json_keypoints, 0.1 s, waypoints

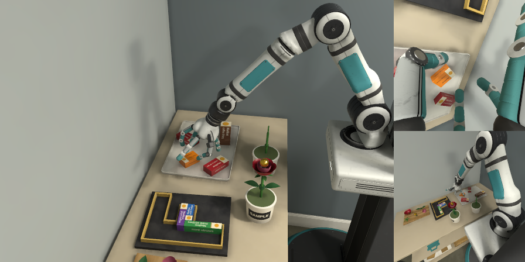R 666 79 159, 49 7 -87, 71 -61 36, 68, tips 0 -43 146, 113 -37 129, 25 34 146, -24 33 147, -111 -36 130. Base. Camera 383 1136 1001, 20 -80 -57, -97 -22 -3
{"arm": {"points": [606.3, 70.5, 262.7, 634.3, 105.7, 143.1, 696.9, 52.5, 174.4], "thumb": [0.0, -42.6, 146.3], "index": [113.2, -36.7, 128.8], "middle": [24.7, 33.9, 146.4], "ring": [-24.2, 33.4, 146.6], "little": [-111.3, -36.3, 129.8]}, "base": [0.0, 0.0, 0.000]}

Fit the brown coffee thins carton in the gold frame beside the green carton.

{"arm": {"points": [603.4, 43.5, 265.3, 631.3, 71.1, 144.6, 693.1, 26.5, 177.1], "thumb": [0.0, -40.5, 145.9], "index": [110.8, -36.2, 130.3], "middle": [24.5, 33.7, 145.7], "ring": [-23.8, 32.7, 145.8], "little": [-109.7, -35.9, 131.2]}, "base": [0.1, 0.2, 0.001]}
